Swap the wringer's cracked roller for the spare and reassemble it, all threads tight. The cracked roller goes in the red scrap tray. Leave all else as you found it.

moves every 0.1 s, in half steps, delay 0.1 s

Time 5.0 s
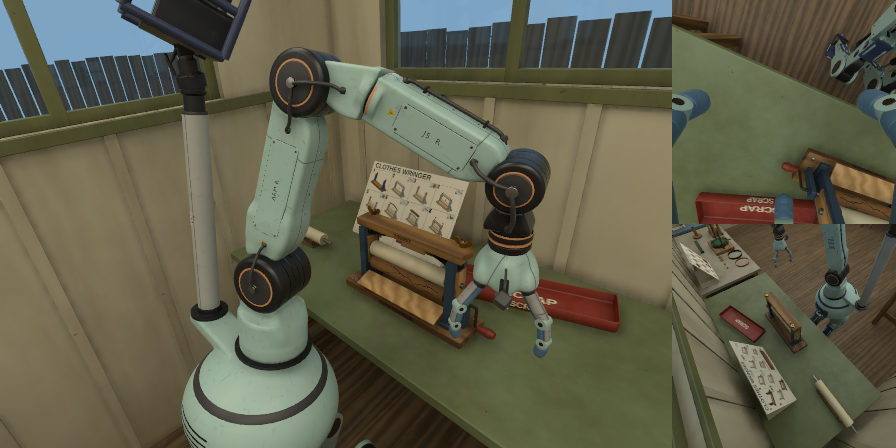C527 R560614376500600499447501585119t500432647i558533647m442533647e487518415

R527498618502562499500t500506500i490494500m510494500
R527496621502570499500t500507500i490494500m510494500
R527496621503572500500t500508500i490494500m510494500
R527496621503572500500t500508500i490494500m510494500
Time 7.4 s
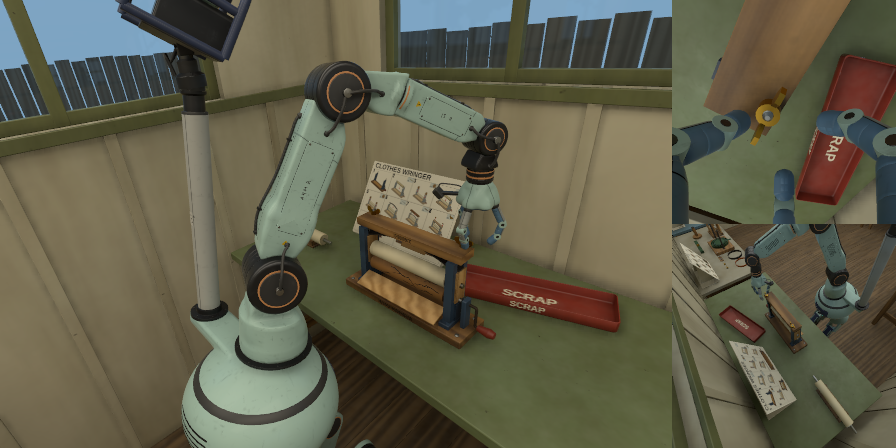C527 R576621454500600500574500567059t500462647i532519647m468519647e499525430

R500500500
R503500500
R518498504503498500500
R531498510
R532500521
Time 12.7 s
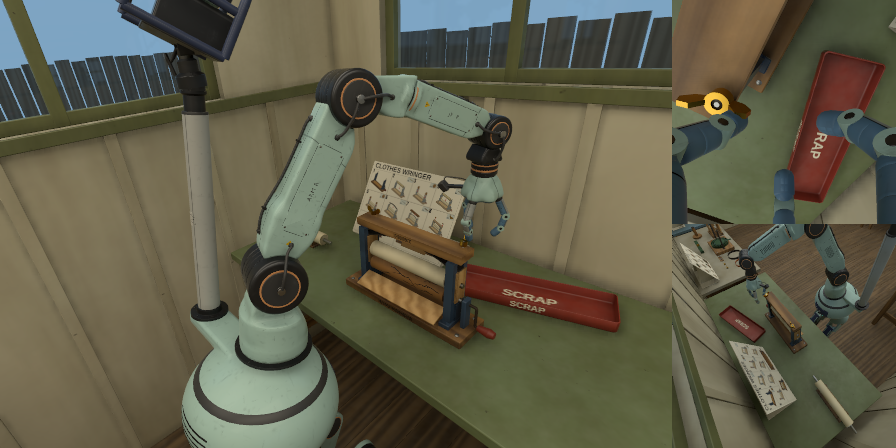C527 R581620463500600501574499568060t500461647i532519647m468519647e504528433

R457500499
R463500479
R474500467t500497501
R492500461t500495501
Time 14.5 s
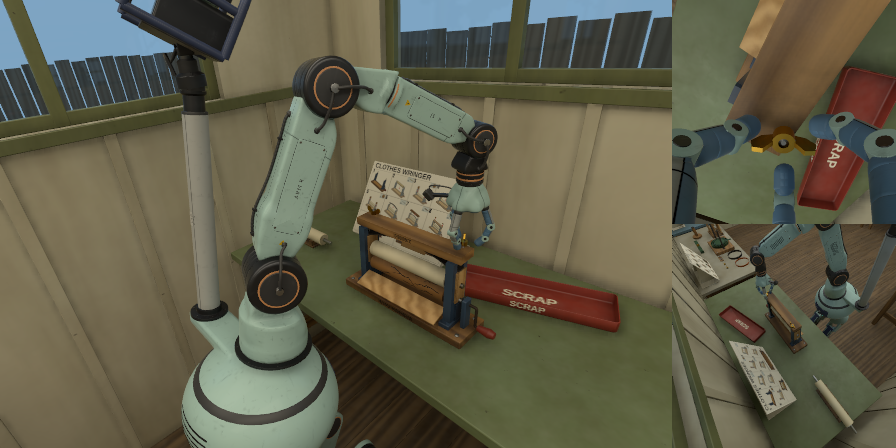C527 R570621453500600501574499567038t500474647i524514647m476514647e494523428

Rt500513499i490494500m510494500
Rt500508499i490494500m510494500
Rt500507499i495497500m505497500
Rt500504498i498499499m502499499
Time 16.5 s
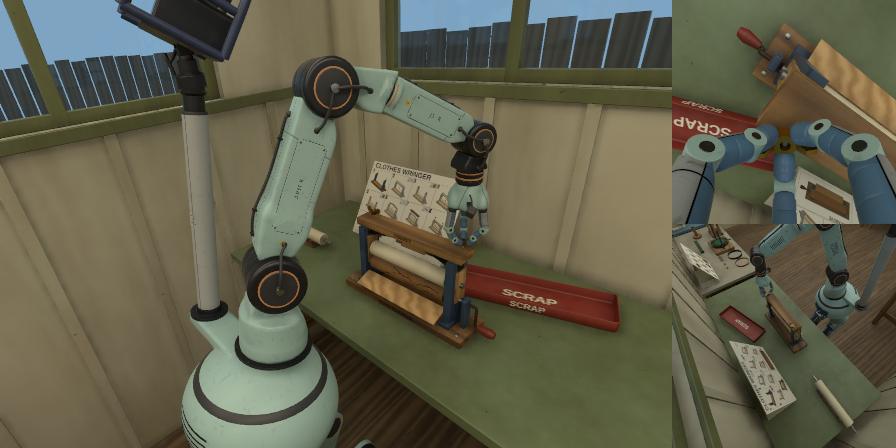C527 R570621453500600500421500562013t500486646i514506646m487508646e494523428

R500484500500476500500
R500476500
R500474500
R500480500t500507497i489497495m509494495
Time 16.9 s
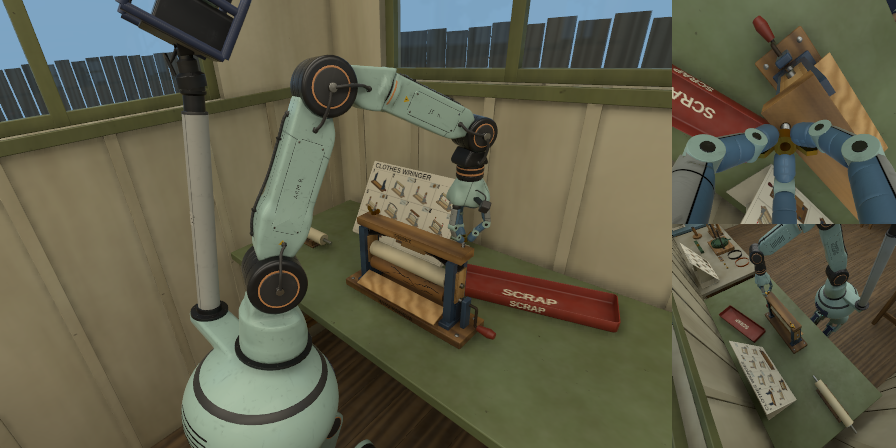C527 R570617453500600500410500543013t500487646i513507646m487508646e493522428

R500488500
Rm510494495
Ri490496495
hold
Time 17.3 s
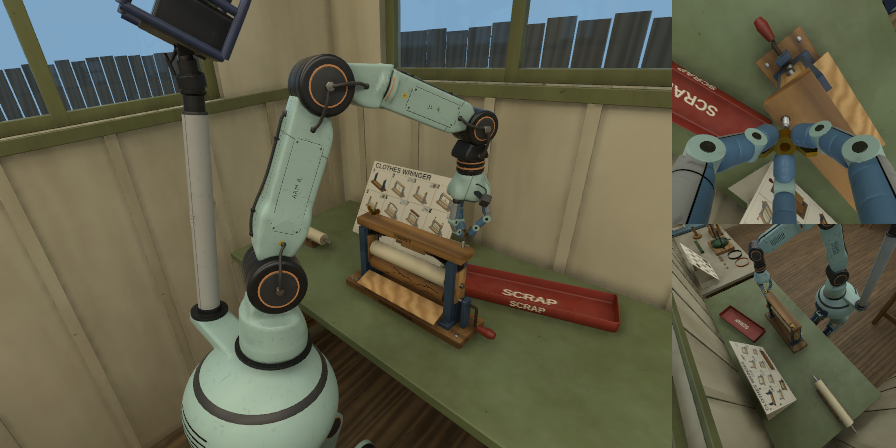C527 R570614453500600500410500543014t500486647i513508646m486508646e492522428

R499500496500502500500
R497500482500510500500
R497504465500522500500
R496508446500540500500
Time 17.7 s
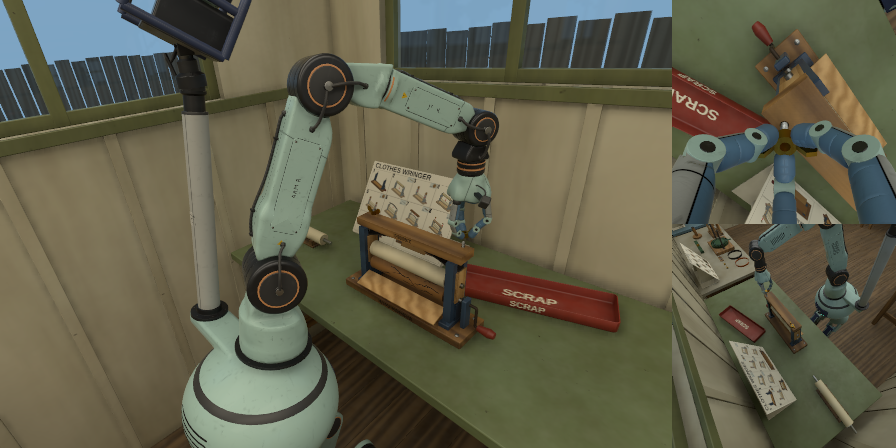C527 R570615449500600500414500551014t500486647i513508646m486508646e491521427

R494512433500556500500
R493518424501572502500
R493524424501582502500t500508496i489496494m512493493
R495534430498582501500t500510495i487495493m514492492
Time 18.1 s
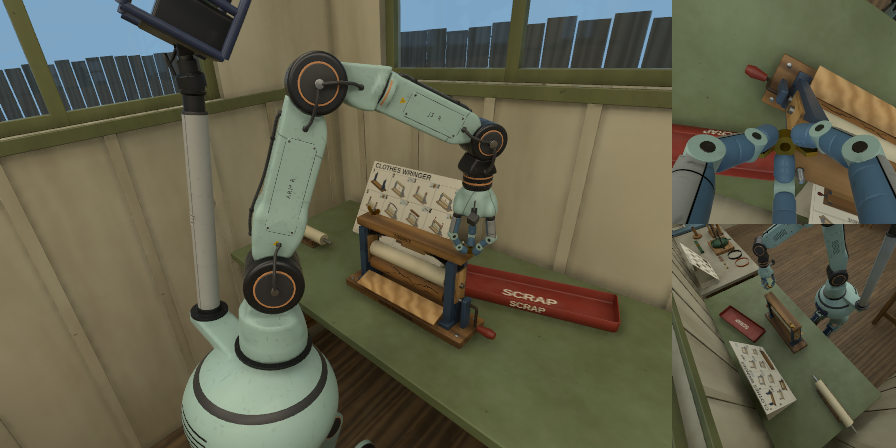C527 R569619434500600501449499586014t500486647i513508646m486508646e490520424

R494546433498580501500i486494493m515492492
R494564433498580501500
R493582429498586501500t500510495
R494592426498588501500
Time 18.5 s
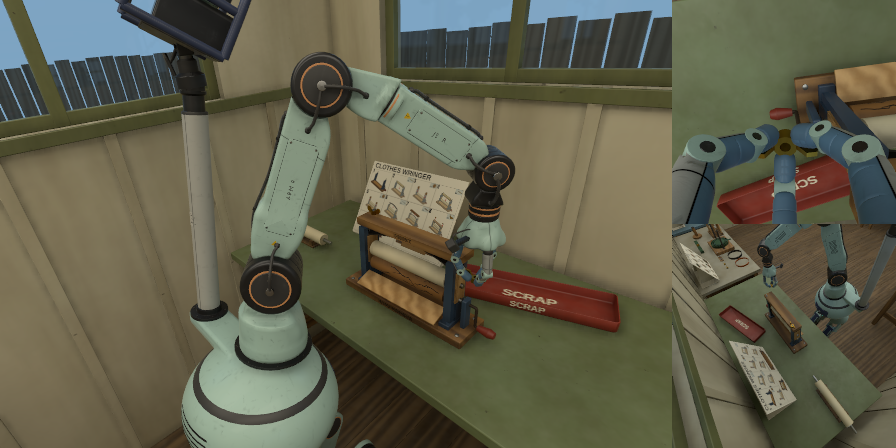C527 R568630421499600501501499600013t500487646i513508646m487509646e493521422

R495594425500584500500
R494590426500576500500
R494588433500564500500
R497590451500542500500
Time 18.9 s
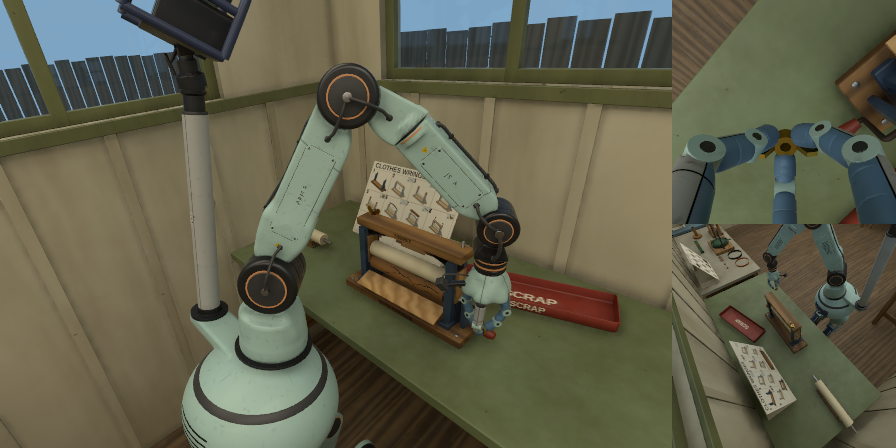C527 R566652403499600503562498579013t500487646i513508646m487509646e507527416

R498596467498524501500
R498600477498516501500
R499596481499512498500
R498580487499508498500
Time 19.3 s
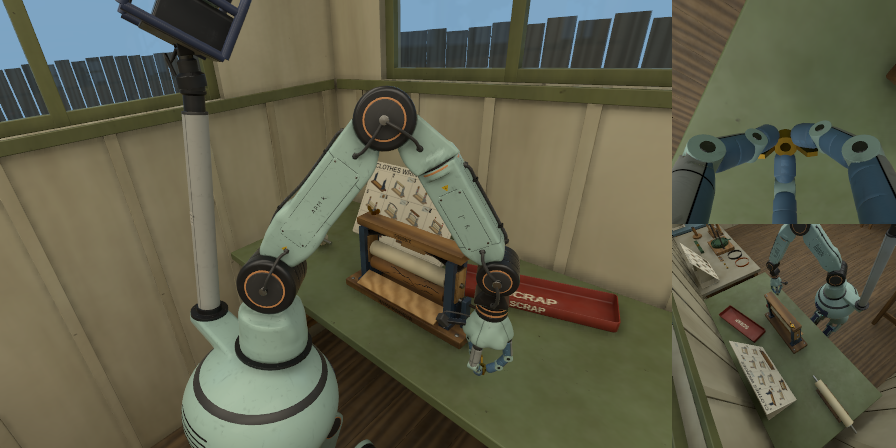C527 R566671398499600502572499569013t500487646i513508646m487509646e518535412

R499560491499504498500
R500540497i485495493
R500524500
R500510500t500508497i487496494m512493494
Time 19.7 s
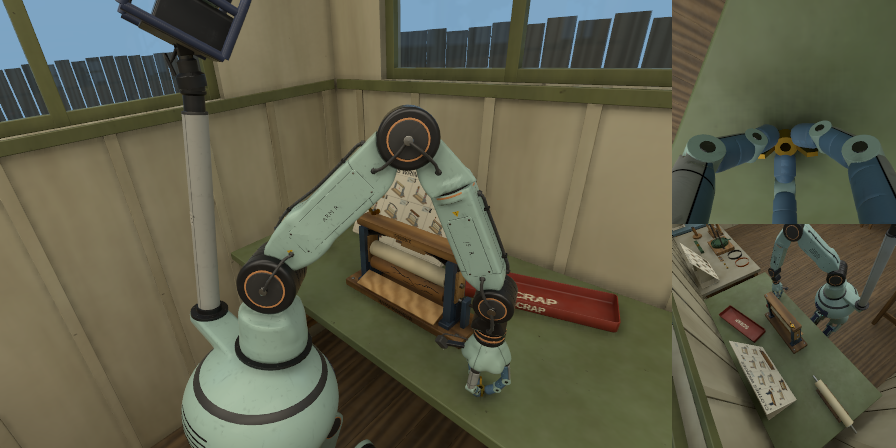C527 R566683396499600502574499567013t500487646i513508646m487509646e527543410

Rt500506498i489497495m510494495
Rt500507497i488496494m511493494
Rt500508496i486495493m513492493
Rt500507497i489496495m511494495
Rt500502499i496499498m504498498
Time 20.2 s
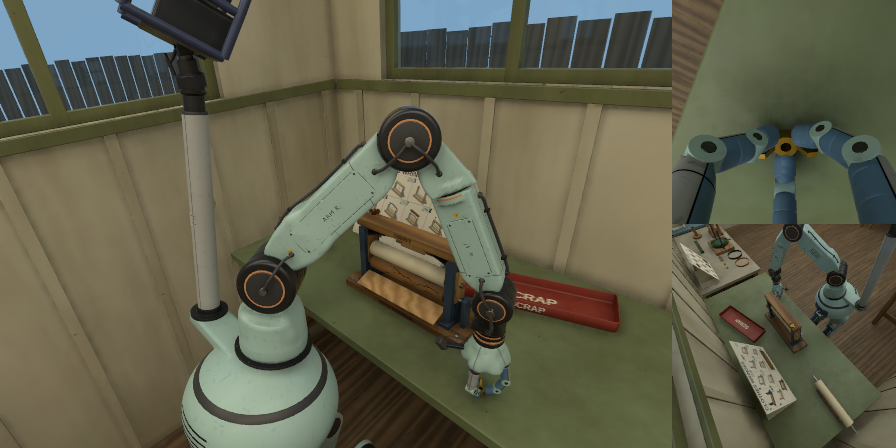C527 R566683396500600502574499567013t500487646i513508646m487509646e528543410

Rt500499500i501501500m499501500
Rt500496500i503502500m497502500
Rt500494500i504503500m495502500
Rt500480500i515509500m484508500
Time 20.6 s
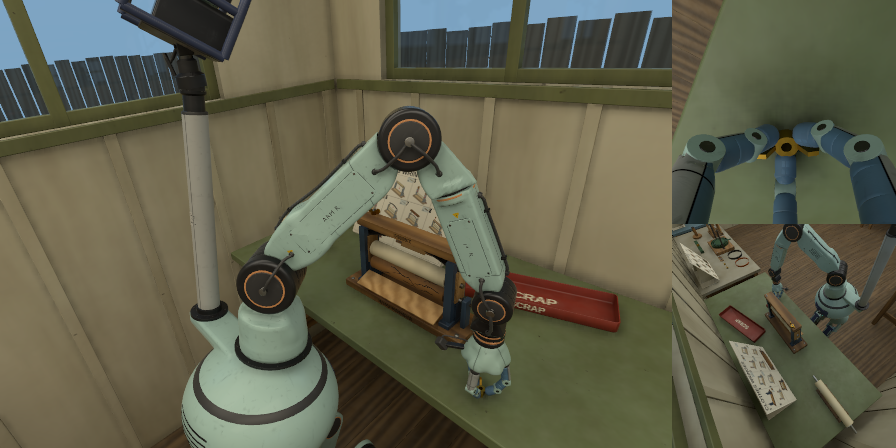C527 R566683396500600502574499567016t500486646i515509647m486510646e528543410

Rt500471500i523513499m476512500
Rt500471499i523513498m475513499
Rt500479498i512506499m480511499
Rt500493499i501500500m486507499
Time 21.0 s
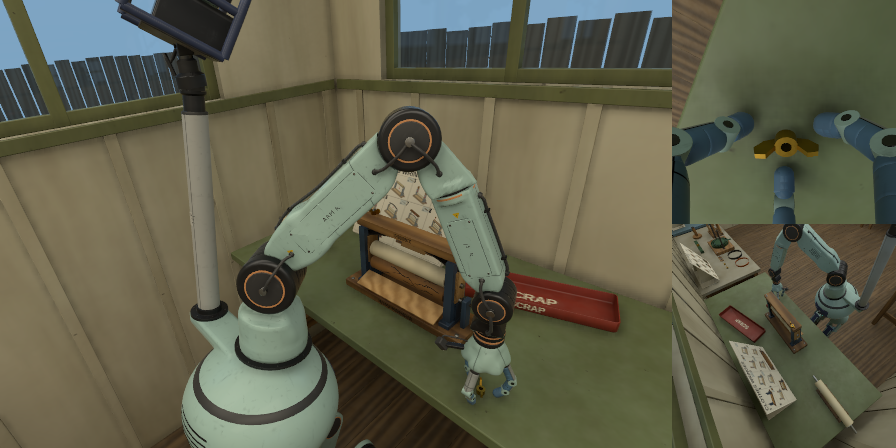C527 R566683396500600502574499567061t500460646i533520646m468519646e528543410

Rt500506501i496497501m492504500
Rt500510502i495497501m497502501
Rt500509502m501500502
Rt500503500m501500501
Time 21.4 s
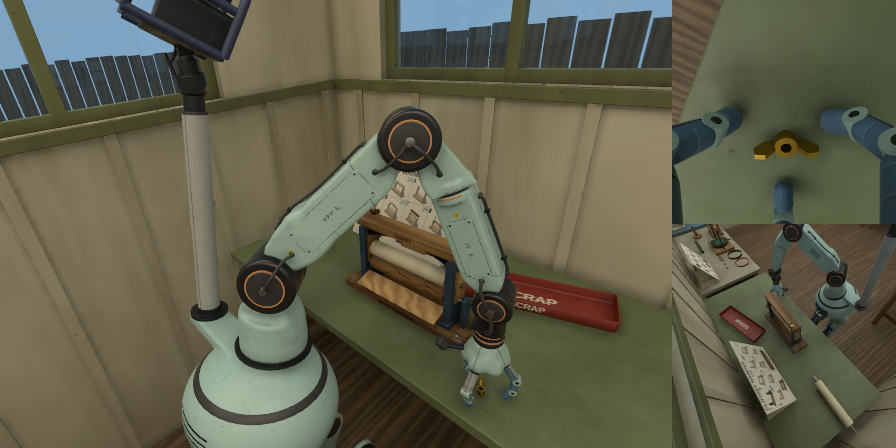C527 R566683396500600502574499567073t500457646i534520646m455525645e528544410

Rt500503500m510495501
Rm511494501
hold
Rt500509498i489493497m511494499
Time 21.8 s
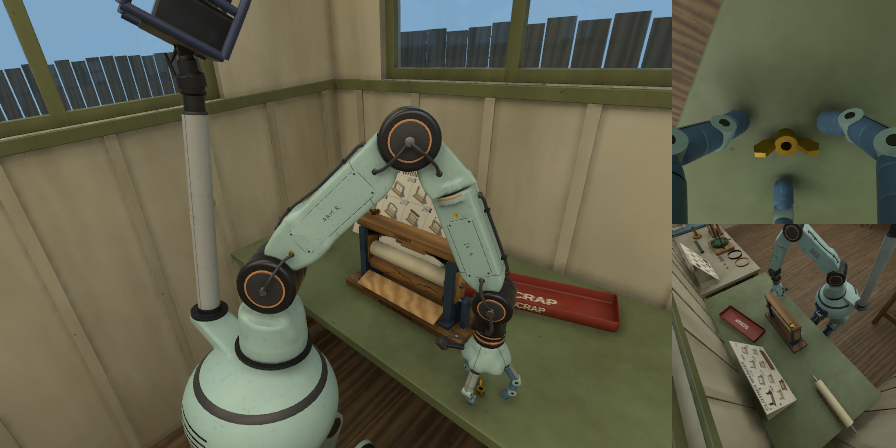C527 R566683396500600502574499567066t500462646i532519646m459523646e528543410

Rt500522493i474485489m524486492
Rt500527490i468482484m531482487
Rt500492502i510506503m498502501
Rm486508506
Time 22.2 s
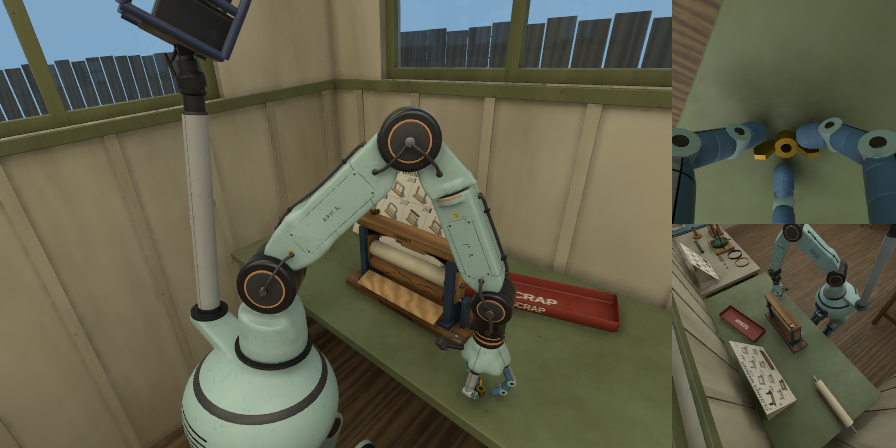C527 R566684396500600502574499567012t500484640i508505636m485508639e528544410

Rt500477507i528516511m479512508
Rt500491502i512507503m491506503
R500498500t500495501i503502500m494504501
R500486500m496503501
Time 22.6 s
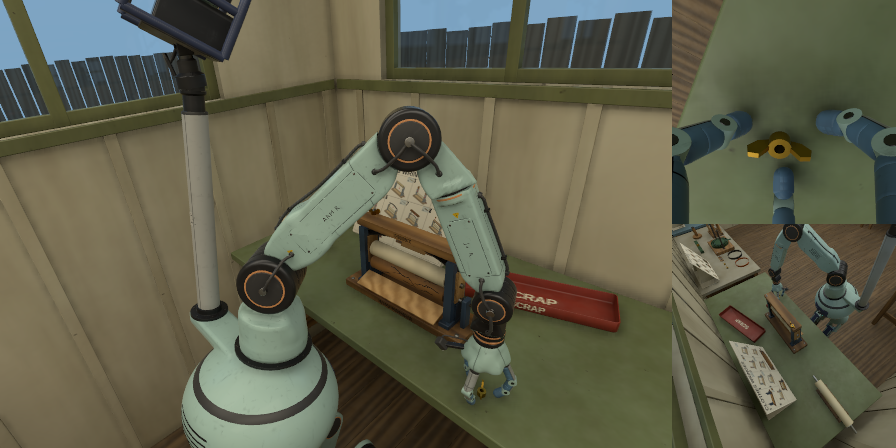C527 R566683396500600502574499567058t500463647i534519647m469517646e528543410

R500466500t500500499
R497442502t500501500m500499500
R495426511t500502500m501499500
R489418530
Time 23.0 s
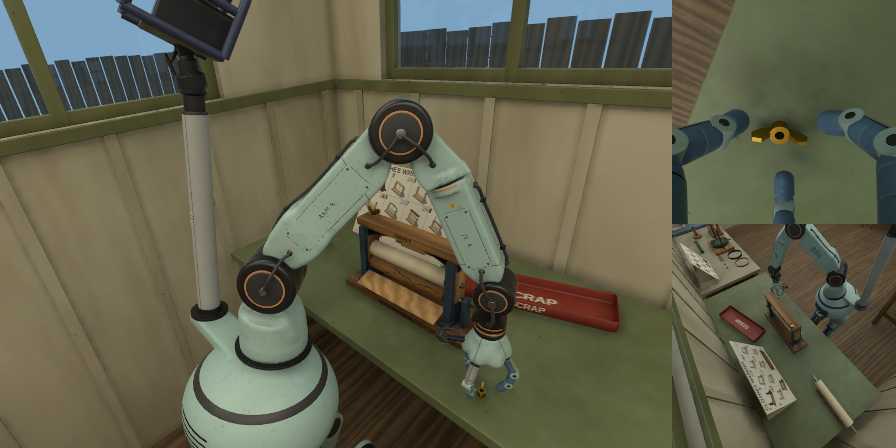C527 R566676396500600502574499567062t500461646i533519646m466520647e523539411

R483414552m501499500
R476410566
R473408576
R472410581
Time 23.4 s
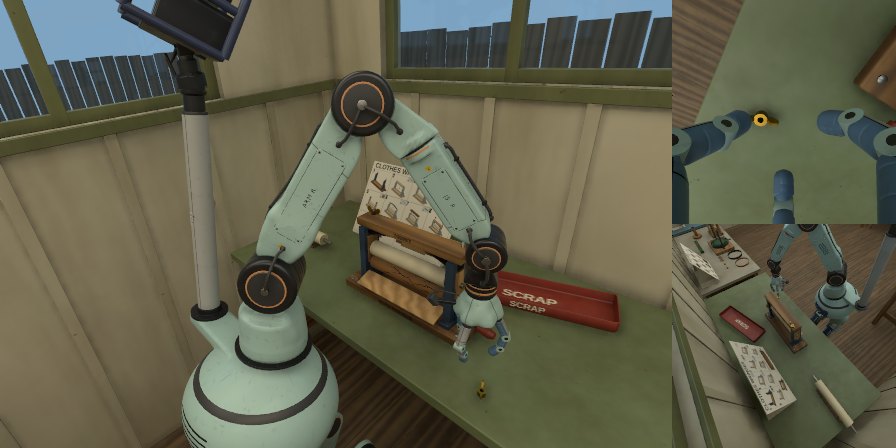C527 R562657406500600502574499567060t500463647i533519646m467519647e507527417

R471410584
R470412585
R470412585
R471414587500500500500
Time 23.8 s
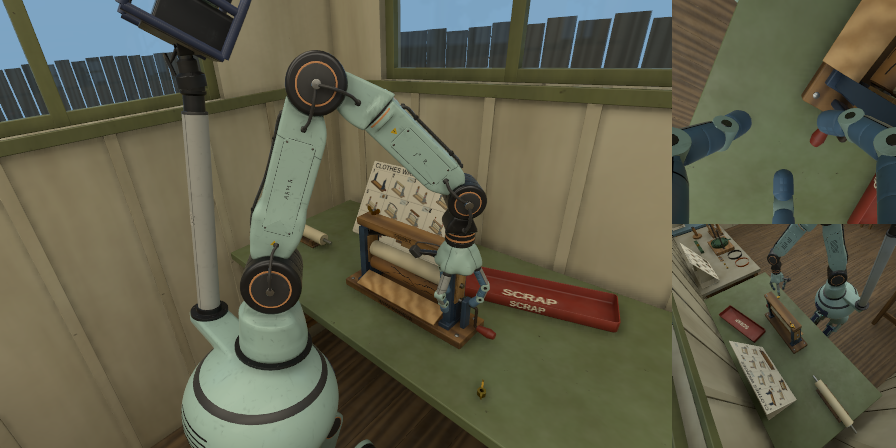C527 R555635426500600502574499567059t500463647i533519646m467519647e484518423

R471422587
R471438590
R470456595500500503500
R467468605
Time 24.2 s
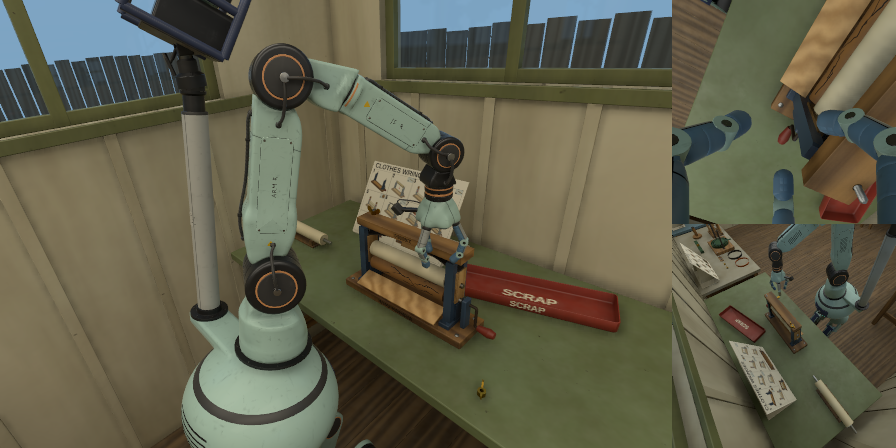C527 R549621442501600501574499567059t500463647i533519646m467519647e475516422

R464474614
R461474618
R461476618
R463476620502500499500
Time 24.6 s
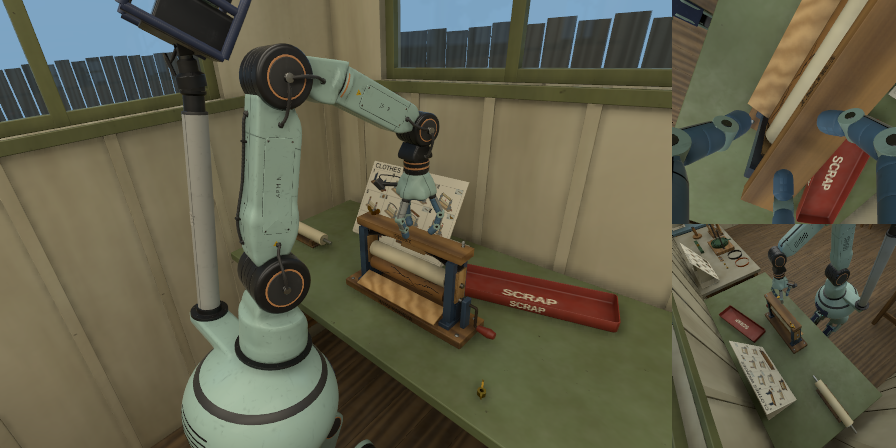C527 R541614466500600500574500567059t500463647i533519646m467519647e474516422

R461476621
R462476615501500502500
R464480612
R469494601
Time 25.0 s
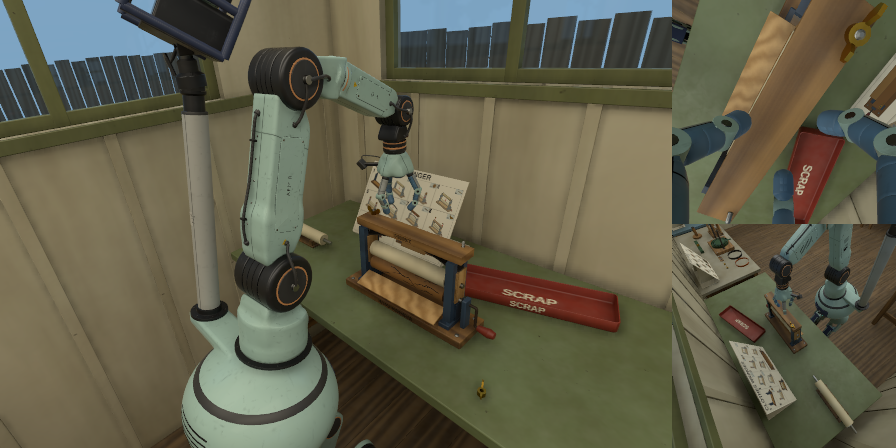C527 R532609491501600499574500567059t500463647i533519646m467519647e478518428

R474512580
R482538554
R492558530
R499558513
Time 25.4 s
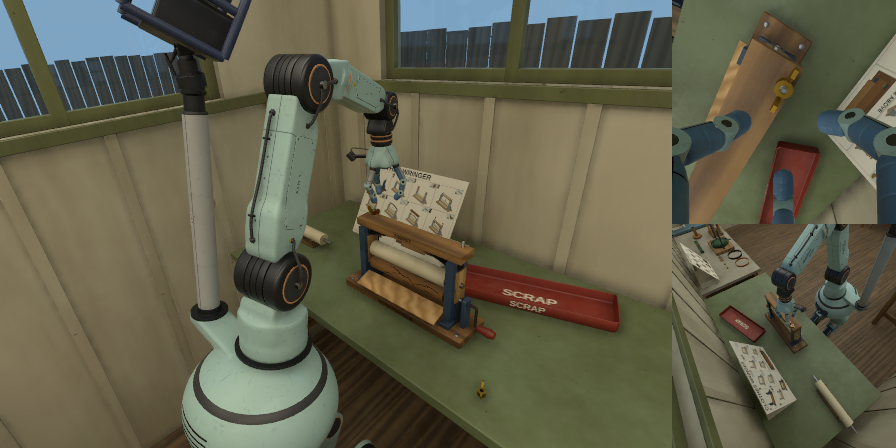C527 R526611508500600499574500567059t500463647i533519646m467519647e482521437

R501544504
R500526500
hold
hold
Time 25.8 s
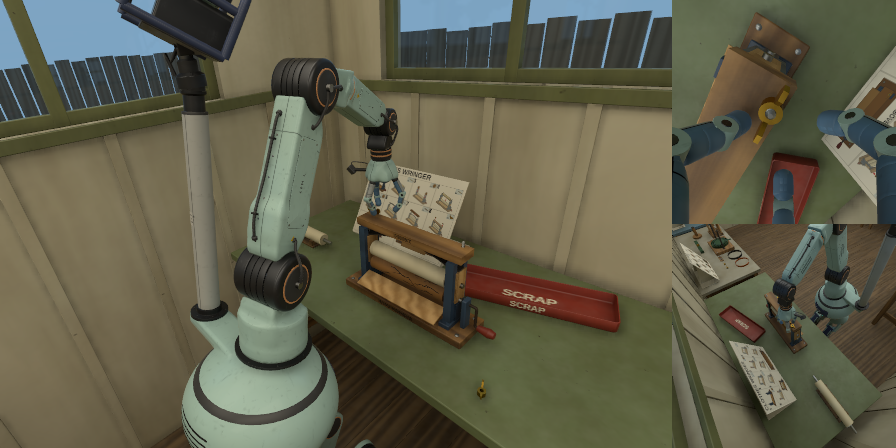C527 R526621510500600500574500567059t500463647i533519646m467519647e484523441

hold
R516498506
R532498514500500497500
R531500527
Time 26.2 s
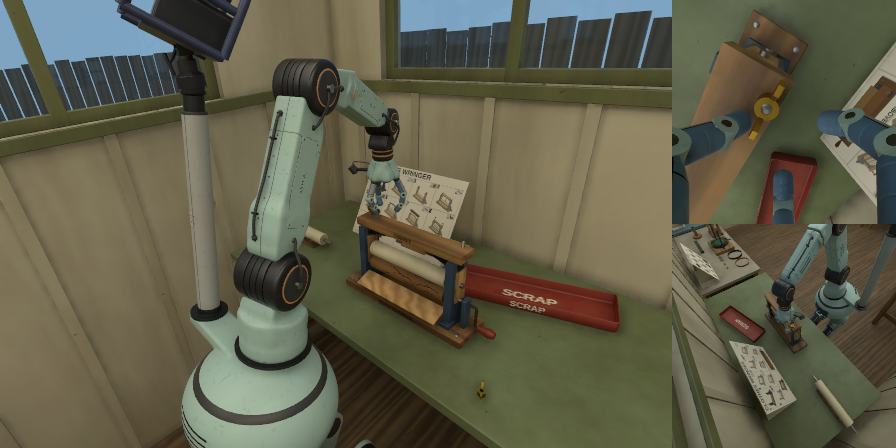C527 R528620510500600500574500567060t500462647i533519646m467519647e485523441

R519500538
R502500540
R486500539t500504499
R473500527
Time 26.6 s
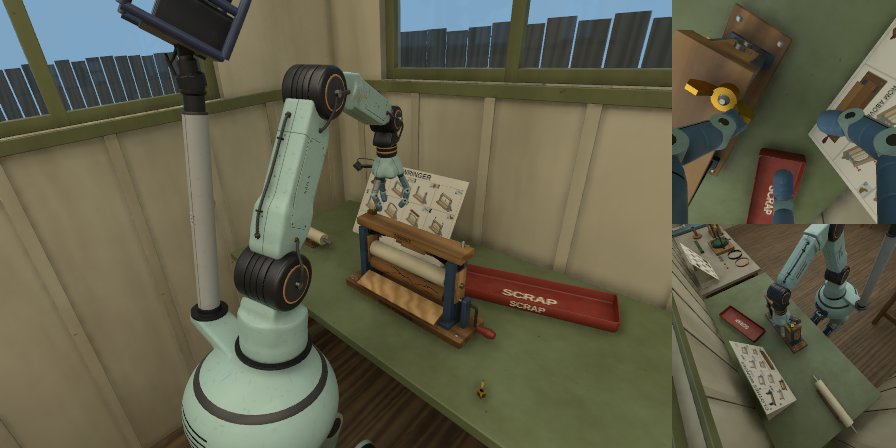C527 R530621519501600500574499567061t500461647i533519646m467519647e488527448

R462498515
R459500495
R463500479
R477502465
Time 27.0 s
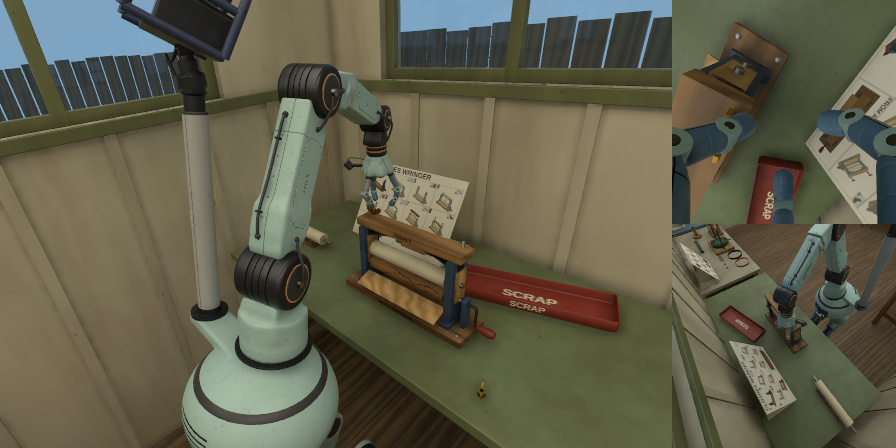C527 R523620519501600500574499567057t500466646i533519646m467519647e486526447

R493500459t500496501
R511500460t500495501
R527500469t500495501
R538500485
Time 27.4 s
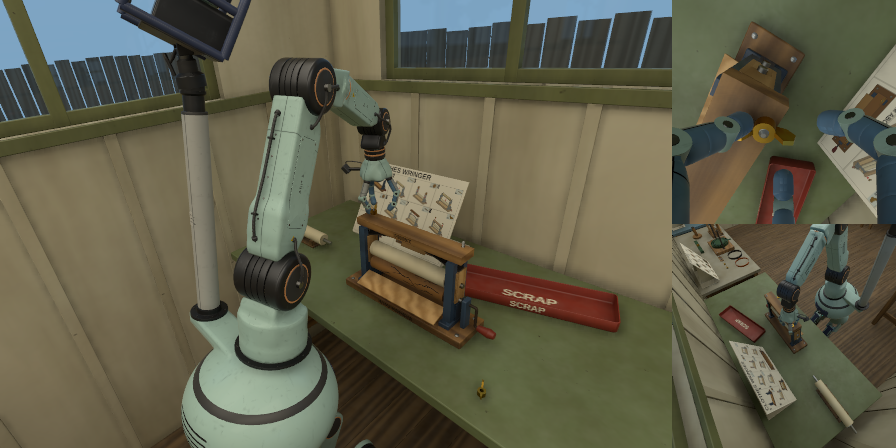C527 R524620511501600501574499567060t500462647i533519646m467519647e484523441

R542500500t500498500
R536498519
R525498531t500502499
R509500540
